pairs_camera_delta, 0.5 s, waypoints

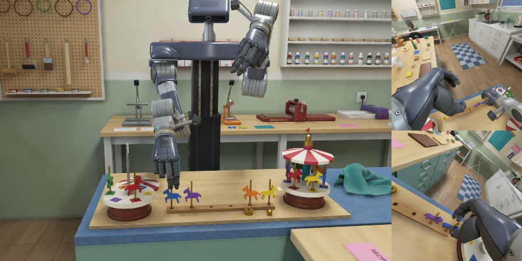R -66 155 1031, 7 98 17, 7 16 -98, 22, tips 15 28 124, 24 65 125, 6 65 125, -10 40 66, -22 39 59. L 116 -178 1010, -50 86 13, -10 -21 97, 47, tips 15 -16 125, 24 -78 125, 7 -78 125, -10 -41 66, -21 -39 60. Base. Camera 470, 1 -98 -21

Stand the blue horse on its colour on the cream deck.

R: position x=-1 y=+34 z=+6 rotation rx=-0.2 ry=-1.1 rz=-0.1 grip=+1 thumb thumb_x=+0 thumb_y=-1 thumb_z=+0 index index_x=+0 index_y=+0 index_z=+0 middle middle_x=+0 middle_y=+1 middle_z=+0 little little_x=+0 little_y=+0 little_z=+0 | L: position x=+0 y=+0 z=+0 grip=+1 thumb thumb_x=+0 thumb_y=+0 thumb_z=+0 index index_x=+0 index_y=+0 index_z=+0 middle middle_x=+0 middle_y=+0 middle_z=+0 ring ring_x=+0 ring_y=+0 ring_z=+0 little little_x=+0 little_y=+0 little_z=+0 | base forward=+0 left=+0 turn_left=+0.0
